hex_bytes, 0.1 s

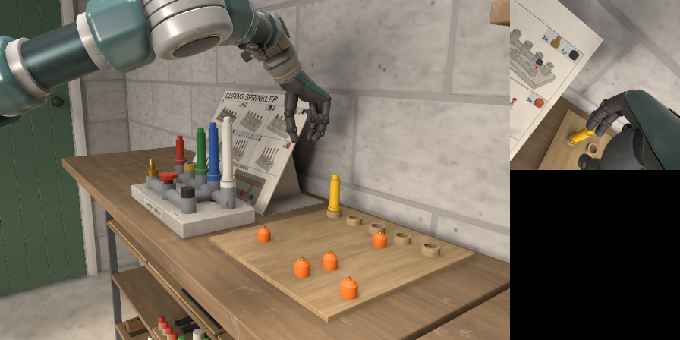R 104 132 885, 0 100 0, 85 0 53, 31, tips 15 24 124, 24 69 125, 7 70 125, -10 40 66, -21 39 59. Base. Camera 322, 0 23 97, 100 0 0

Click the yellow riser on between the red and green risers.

79A8C689C800800800ADD800800800800800800800800800800800800800800800800800800
